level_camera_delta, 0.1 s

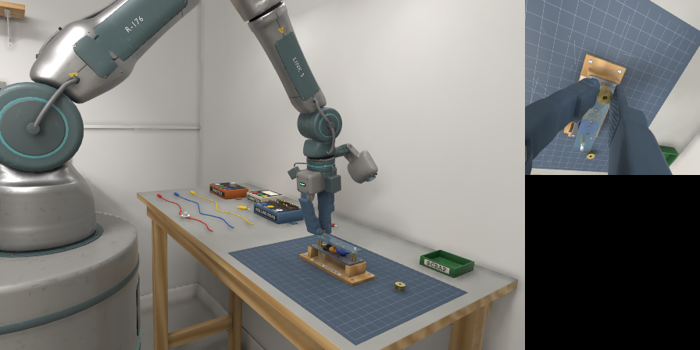R 156 267 823, 12 99 11, 78 -16 61, 18. Base. Camera 344, 1 17 98, 100 -4 0

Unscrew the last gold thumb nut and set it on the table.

R497500502501447500482 B500500500
